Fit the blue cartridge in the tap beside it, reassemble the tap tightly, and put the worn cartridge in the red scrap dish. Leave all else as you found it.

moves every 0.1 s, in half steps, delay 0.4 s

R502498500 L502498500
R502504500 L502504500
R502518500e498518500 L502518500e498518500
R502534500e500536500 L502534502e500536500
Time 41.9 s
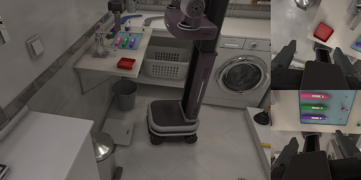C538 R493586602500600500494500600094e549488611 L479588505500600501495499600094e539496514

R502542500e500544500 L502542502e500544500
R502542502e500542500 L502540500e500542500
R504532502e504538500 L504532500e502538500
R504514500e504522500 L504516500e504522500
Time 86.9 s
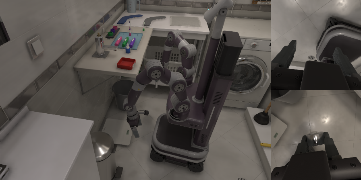C538 R556757623485596522577497564039e576635594 L509744457527596495518500598094e528629464

R500468500e501470497 L500470500e500470500
R502470499e502472499 L502470499e500470500
R502470499e500472500 L502470499e500472500
R500468500e500470500 L500470500e500472500
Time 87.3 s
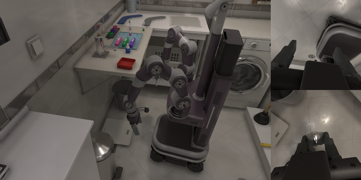C538 R556751623485596522577497564039e576629594 L509738457527596495518500598094e528623464

R500470500e500470500 L500470500e500472500
R502472499e501472502 L502472499e500472500
R502472499e500474500 L502472499e499472498
R500470500e500470500 L502470499e500472500
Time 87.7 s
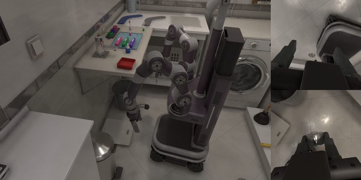C538 R556744623485596522577497564039e577621594 L509731457527596495518500598094e528615464

R499470498e500470500 L500472500e500472500
R501470497e500470500 L500472500e500472500
R502470499e502472499 L502470499e500472500
R500470500e500470500 L501468497e502470499
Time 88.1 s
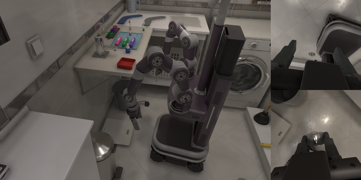C538 R556738623485596522577497564039e576615594 L510725457527596495518500598094e528609464

R500470500e500472500 L502472499e499472498
R502470499e500470500 L500472500e500472500
R502472499e501472502 L500472500e500474500
R502472499e501474502 L502472499e500474500
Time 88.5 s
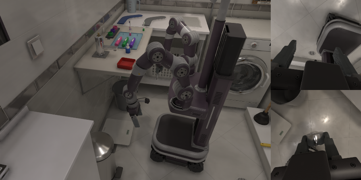C538 R556733623485596522577497564039e576611594 L509719457527596495518500598094e528605464

R500472500e500472500 L502472499e500472500
R500470500e502472499 L502472499e500472500
R502470499e502472499 L502472499e500472500
R502472499e501474502 L500472500e499474498
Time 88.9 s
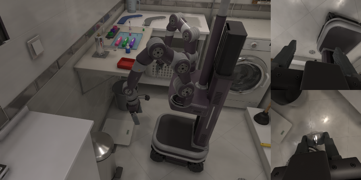C538 R556727623485596522577497564039e576605594 L509713457527596495518500598094e528599464

R502478499e499478503 L500476500e496476499
R500484500e496482508 L502484499e491480499
R500490500 L502492499
hold
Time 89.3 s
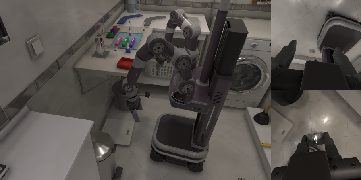C538 R556721623485596522577497564039e576599594 L509708457527596495518500598094e528593464

hold
R502496499
hold
Re500498500 Le500498500
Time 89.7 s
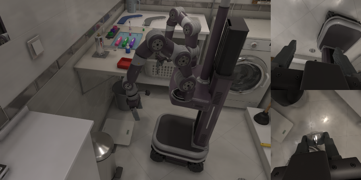C538 R556718623485596522577497564039e576595595 L509705457528596495518500598094e527589464

hold
hold
R500496500 L501496497
R500490500e502490499 L501490497e502492499
R502482499e500482500 L502482499e500484500
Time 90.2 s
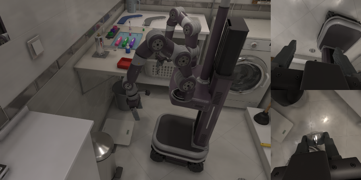C538 R556718623485596522577497564039e576595595 L509705457527596495518500598094e527589464

R502474499e502474499 L500474500e500476500
R501466497e503468495 L500466500e504470501
R501460497e506464492 L502462499e509468501
R502464499e503468497 L502466499e504470501
R502472499e501472502 L502472499e500474500
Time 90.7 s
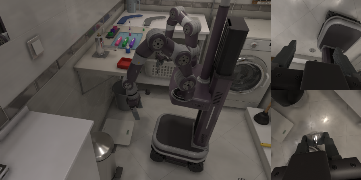C538 R556716623485596522577497564039e576594595 L509703457527596495518500598094e527587464

R500472500e500474500 L500472500e500474500
R500474500e502474499 L500474500e500474500
R502474499e500476500 L502476499e497476499
R502474499e501474502 L502474499e497474499
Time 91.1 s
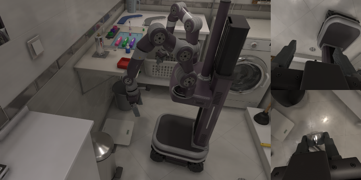C538 R556709623485596522577497564039e576587594 L509696457527596495518500598094e528581464

R502470499e500472500 L502470499e500472500
R500470500e500472500 L502470499e502472499
R502470499e502472499 L502472499e502472499
R502474499e500474500 L502476499e497476499
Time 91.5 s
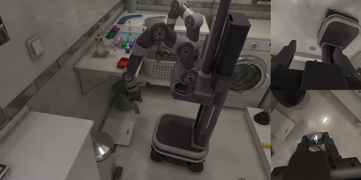C538 R556703623485596522577497564039e576580594 L509690457527596495518500598094e528574464

R502472499e500474500 L500472500e500474500
R500472500e500472500 L500470500e502474499
R501474497e500474500 L502474499e500474500
R501472497e502472499 L502472499e499474498
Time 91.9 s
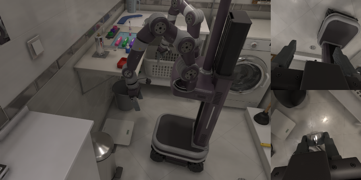C538 R556698623485596522577497564039e576575594 L509685457527596495518500598094e528569464

R500472500e500474500 L501474497e499474498
R500470500e502472499 L501472497e502474499
R502472499e502474499 L502474499e500474500
R502474499e501474502 L502474499e498474501
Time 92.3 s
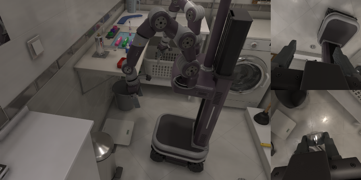C538 R556692623485596522577497564039e576570594 L509679457527596495518500598094e528563464

R502472499e501474502 L502472499e500474500
R502472499e500474500 L500472500e500474500
R502474499e500474500 L502474499e500474500
R500472500e502474499 L502472499e500474500
